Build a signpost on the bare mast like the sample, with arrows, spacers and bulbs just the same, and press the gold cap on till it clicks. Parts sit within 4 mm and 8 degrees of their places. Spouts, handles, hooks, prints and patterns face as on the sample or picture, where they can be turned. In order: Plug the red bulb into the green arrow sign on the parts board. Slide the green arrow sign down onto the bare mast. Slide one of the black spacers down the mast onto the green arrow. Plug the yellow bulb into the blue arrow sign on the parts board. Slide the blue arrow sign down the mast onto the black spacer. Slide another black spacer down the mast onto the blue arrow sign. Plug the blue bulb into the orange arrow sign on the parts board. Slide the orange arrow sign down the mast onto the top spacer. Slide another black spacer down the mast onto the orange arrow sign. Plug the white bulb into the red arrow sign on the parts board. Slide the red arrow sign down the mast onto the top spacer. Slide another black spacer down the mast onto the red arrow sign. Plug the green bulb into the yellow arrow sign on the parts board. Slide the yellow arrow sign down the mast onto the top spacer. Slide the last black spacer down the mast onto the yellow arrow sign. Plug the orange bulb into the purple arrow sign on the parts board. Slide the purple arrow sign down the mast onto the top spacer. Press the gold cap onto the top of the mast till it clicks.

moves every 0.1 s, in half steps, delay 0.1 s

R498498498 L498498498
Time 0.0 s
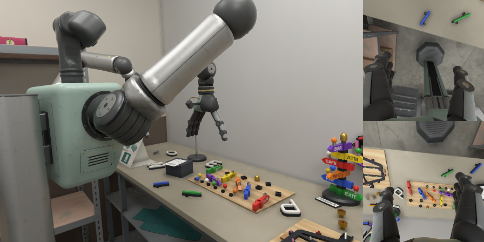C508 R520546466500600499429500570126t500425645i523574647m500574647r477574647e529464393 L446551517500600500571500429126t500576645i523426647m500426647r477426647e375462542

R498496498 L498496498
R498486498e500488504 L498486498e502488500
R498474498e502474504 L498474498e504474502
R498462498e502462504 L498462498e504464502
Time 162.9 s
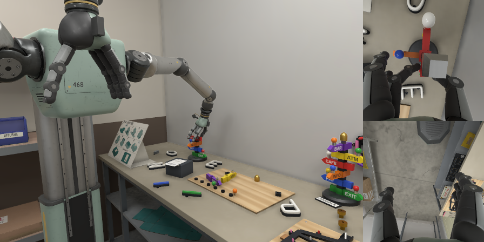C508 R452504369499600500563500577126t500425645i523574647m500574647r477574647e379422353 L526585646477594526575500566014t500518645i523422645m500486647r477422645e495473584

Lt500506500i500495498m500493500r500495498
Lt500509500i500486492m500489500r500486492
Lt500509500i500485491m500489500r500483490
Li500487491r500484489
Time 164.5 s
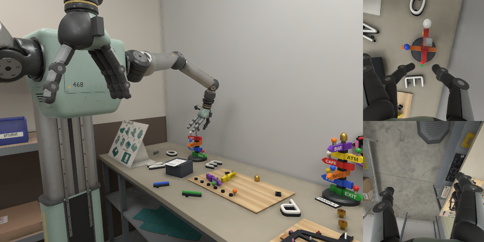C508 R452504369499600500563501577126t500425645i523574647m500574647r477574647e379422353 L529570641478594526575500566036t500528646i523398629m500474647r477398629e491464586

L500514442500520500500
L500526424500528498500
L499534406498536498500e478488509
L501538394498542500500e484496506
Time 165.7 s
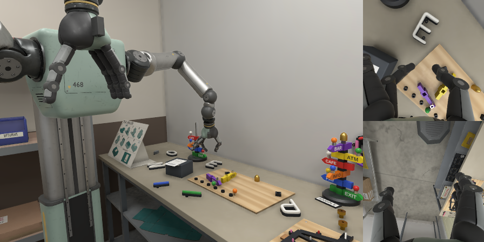C508 R452504369499600500563501577126t500425645i523574647m500574647r477574647e380422353 L537591577509595530595500470036t500528646i523398629m500474647r477398629e492464585

L539530403498562500500
L543528405498562500500
L549526409498562500500
L558524410498562500500
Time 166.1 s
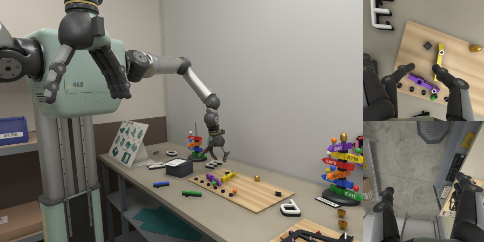C508 R452504369499600500563501577126t500425645i523574647m500574647r477574647e380422353 L547598555521595522571500430036t500528646i523398629m500474647r477398629e500472581

L565524406498564502500
L571522406498562502500
L574520412500558500500
L576518412500556500500
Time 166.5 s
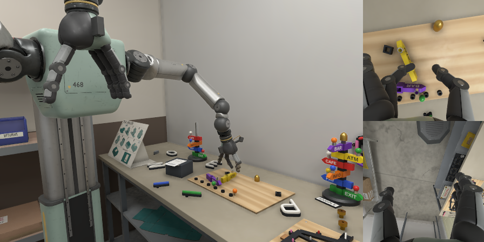C508 R452504369499600500563501577126t500425645i523574647m500574647r477574647e379422353 L562604535527596509532500405036t500528646i523398629m500474647r477398629e507483575

L578518414500552500500e540548445
L582516414500550500500
L582514418500546500500
L578516422500542502500
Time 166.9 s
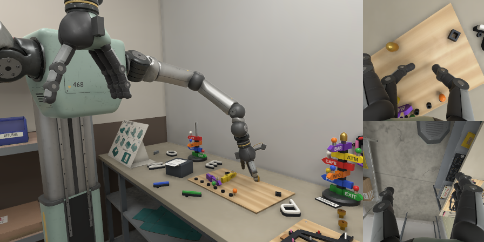C508 R452504369499600500563501577126t500425645i523574647m500574647r477574647e379422353 L580608515528596498493500400036t500528646i523398629m500474647r477398629e516494563

L572512428500536500500
L558510440500528498500
L541506459500520498500
L523502475500512500500
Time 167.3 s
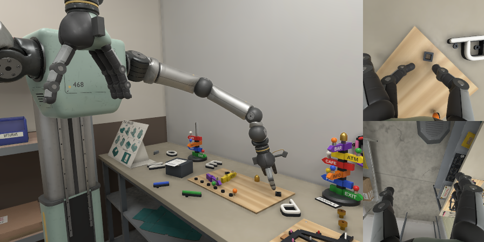C508 R452504369499600500563501577126t500425645i523574647m500574647r477574647e379422353 L595612500526596491468500405036t500528646i523398629m500474647r477398629e523502546

L512498488500506500500
L504498492500504498500
hold
L498498500
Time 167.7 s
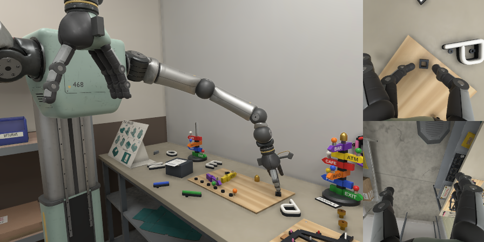C508 R452504369499600500563500577126t500425645i523574647m500574647r477574647e379422353 L598612498525596490464500407036t500528646i523398629m500474647r477398629e525504541

L498498500
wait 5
L496496500
hold
hold
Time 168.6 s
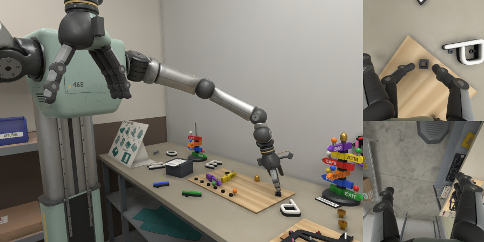C508 R452504369499600500563501577126t500425645i523574647m500574647r477574647e379422353 L598612498526596490464500407036t500528646i523398629m500474647r477398629e525504540

L496506500
L496516498500502500500
L496522498
L498522498
L498520500
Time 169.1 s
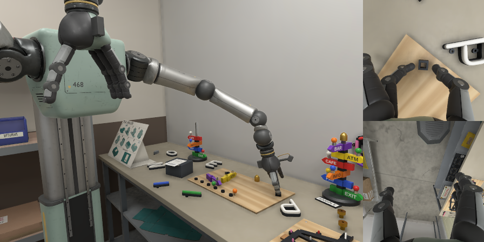C508 R452504369499600500563501577126t500425645i523574647m500574647r477574647e379422353 L598616497525596490463500407036t500528646i523398629m500474647r477398629e525506539

L496514498
L496506500
hold
hold
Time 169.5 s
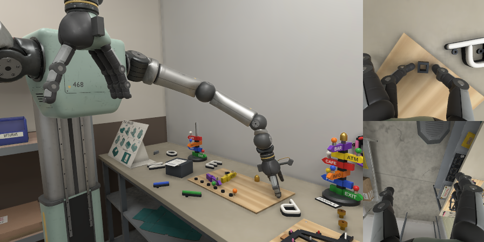C508 R452504369499600500563500577126t500425645i523574647m500574647r477574647e379422353 L598619497525596489463500407036t500527645i523398629m500474647r477398629e525508537

Lt500500499
Lt500497500m500503500
Lt500494500m500506500
Lt500495500
Lt500494500m500506500
Lt500494500m500506500
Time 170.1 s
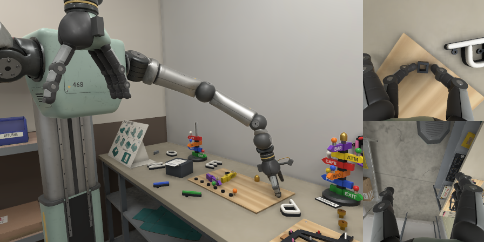C508 R452504369499600500563500577126t500425645i523574647m500574647r477574647e379422353 L598619497525596489463499407028t500524645i523398629m500479647r477398629e525508537

Lm500506500
Lt500494500m500506500
Lt500496499m500505498
Lt500492497i500504503m500512495r500504503
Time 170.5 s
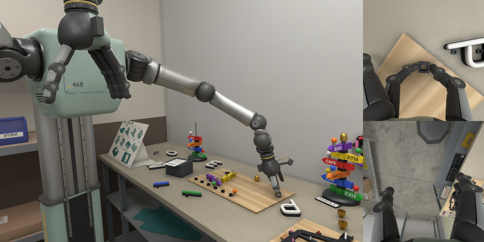C508 R451504369499600500563500577126t500425645i523574647m500574647r477574647e379422353 L598619497525596489463499407021t500521646i523398629m500483648r477398629e525508537

Lt500487495i500506505m500519492r500506505
L498500504t500486494i500506505m500519491r500506505
L498486504t500486495i500506505m500520492r500506505
L496468504i500506505r500506505
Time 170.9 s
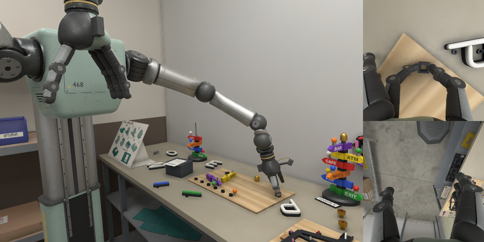C508 R452504369499600500563500577126t500425645i523574647m500574647r477574647e379422353 L598619497525596489463499407019t500520645i523403633m500484647r477402633e525508537

L494450504500498500500t500491497i500507505m500514495r500507505
L488442508500494500500t500494498i500507504m500510496r500507504
L479444523500484500500i500505503
L465452537500474500500i500505503r500505503
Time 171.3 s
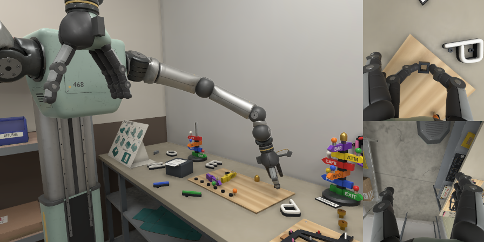C508 R452504369499600500563501577126t500425645i523574647m500574647r477574647e379422353 L597610499526596490465500406019t500520645i523411639m500483647r477411639e525503543

L452450555500462500500i500506503r500507504
L442444570500452500500t500493498m500511496
L438440580500448502500t500492497i500504502m500513495
L436440584500446502500t500490497i500504502m500515494r500503501
